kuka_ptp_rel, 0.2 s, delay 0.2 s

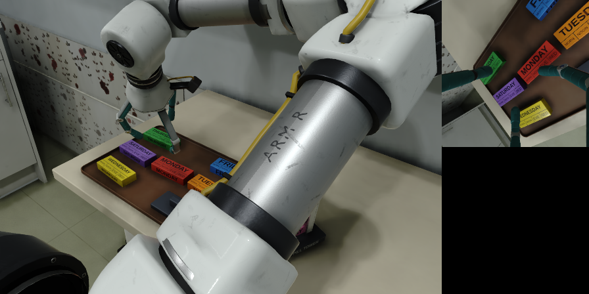R joints 142 19 -109 108 -83 59 83, 557 107 920, 42 23 -87, -89 -6 -45, 79, tips 0 -46 199, 40 23 199, -40 23 200. Torso joints 168. Camera 50 -319 1337, 72 39 -57, 50 -87 4

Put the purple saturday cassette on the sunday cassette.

PTP_REL {A1 -2.35, A2 -4.52, A3 -0.02, A4 -6.39, A5 2.70, A6 2.08, A7 0.95}
GRIP(79.5)
